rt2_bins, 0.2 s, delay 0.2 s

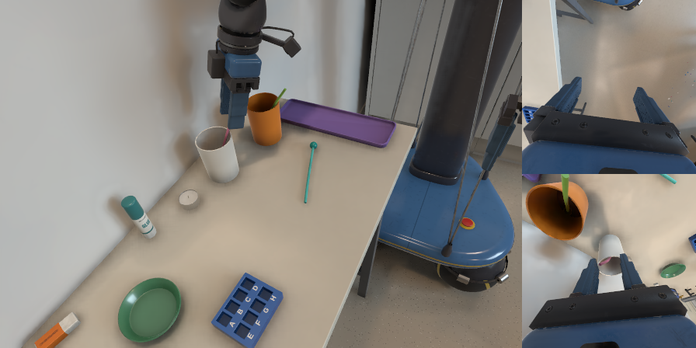R 549 -340 930, 23 -18 -96, 62 78 0, 40. L 533 113 958, 0 0 -100, 0 100 0, 94. Camera 927 8 1294, -54 -44 -72, -51 85 -14

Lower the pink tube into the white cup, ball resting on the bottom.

0 126 130 154 128 128 128 147 128 128 128 128 128 128 0
